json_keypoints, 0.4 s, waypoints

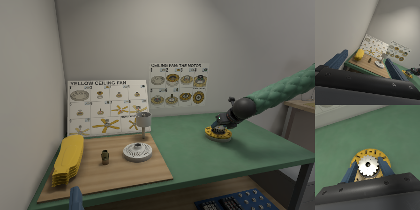R 613 -531 65, 61 -40 -68, -54 -84 0, 60. L 508 285 213, 91 -41 8, -42 -89 20, 110. Base. Camera 277 292 416, 66 -69 -29, -72 -69 3
{"right": {"points": [539.1, -483.0, 146.9, 634.2, -497.1, 64.8, 591.1, -563.9, 64.9]}, "left": {"points": [399.0, 334.1, 203.9, 480.8, 227.1, 225.9, 535.2, 342.4, 200.4]}, "base": [0.0, 0.0, 0.000]}

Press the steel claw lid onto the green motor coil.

{"right": {"points": [539.2, -483.2, 131.5, 638.3, -490.8, 49.2, 587.1, -570.2, 49.2]}, "left": {"points": [399.1, 334.1, 203.9, 480.9, 227.0, 225.8, 535.2, 342.4, 200.5]}, "base": [0.0, 0.1, 0.000]}
